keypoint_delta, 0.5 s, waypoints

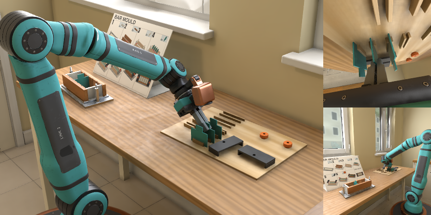R 130 724 1340, 50 67 -54, 73 0 68, 2. Camera 1561, -1 43 90, 100 3 0

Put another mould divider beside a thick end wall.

R477430512513500510504500506
